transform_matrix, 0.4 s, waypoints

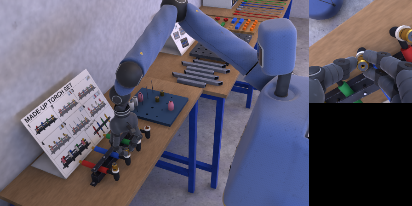R 556 211 87, 0 0 -100, 53 85 0, 7, tips 0 -16 176, 15 13 177, -15 15 178. Base. Camera -79 963 998, 45 -68 -58, -86 -52 -5
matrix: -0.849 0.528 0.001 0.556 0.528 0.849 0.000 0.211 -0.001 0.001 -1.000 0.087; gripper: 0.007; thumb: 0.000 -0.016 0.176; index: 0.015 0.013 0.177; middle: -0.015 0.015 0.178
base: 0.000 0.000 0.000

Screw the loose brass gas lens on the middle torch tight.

matrix: -0.489 0.872 0.000 0.555 0.872 0.489 0.001 0.213 0.001 0.001 -1.000 0.087; gripper: 0.000; thumb: 0.000 -0.004 0.171; index: 0.015 0.006 0.174; middle: -0.015 0.006 0.174
base: 0.000 0.001 0.000
